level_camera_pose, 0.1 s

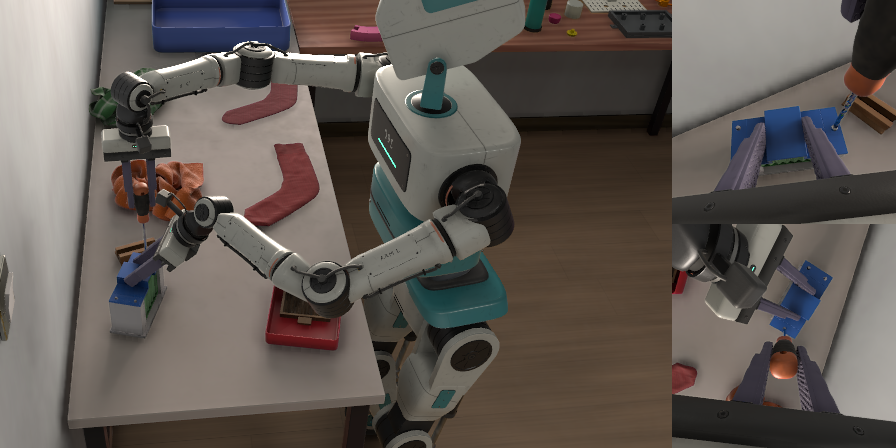R -320 1143 1415, 0 100 0, -97 0 -22, 31. L -330 1284 1350, -66 75 10, 15 0 99, 48. Base. Camera 1403, 5 64 77, 100 -7 0
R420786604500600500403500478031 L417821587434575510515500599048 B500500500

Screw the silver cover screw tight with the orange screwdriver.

R420786604500600500425500434021 L417821588434575510515500599041
